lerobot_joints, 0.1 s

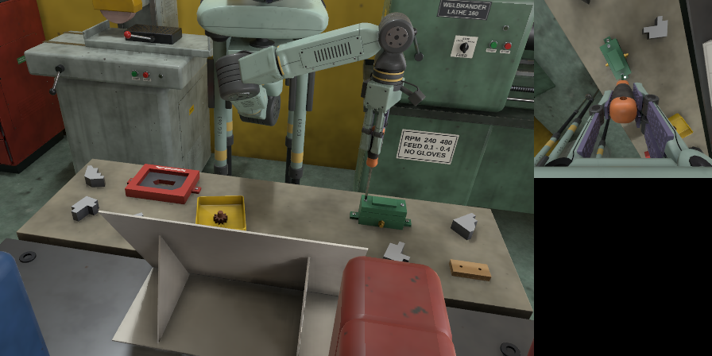R joints 17 122 -70 85 -58 109 26, 610 269 1125, 0 0 -100, 81 -59 0, 31. Torso joints 616. Base. Camera 1521 4 1594, -84 2 -54, 0 100 3
{"j1.pos": 16.5, "j2.pos": 121.6, "j3.pos": -70.3, "j4.pos": 85.1, "j5.pos": -57.9, "j6.pos": 109.4, "j7.pos": 25.7, "grip.pos": 26, "t1.pos": 616.0, "forward.pos": 0.0, "left.pos": 0.0, "turn_left.pos": 0.0}

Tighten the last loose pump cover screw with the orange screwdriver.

{"j1.pos": 17.0, "j2.pos": 122.2, "j3.pos": -70.9, "j4.pos": 85.6, "j5.pos": -57.2, "j6.pos": 108.3, "j7.pos": 56.3, "grip.pos": 18, "t1.pos": 615.3, "forward.pos": 0.0, "left.pos": 0.0, "turn_left.pos": 0.0}
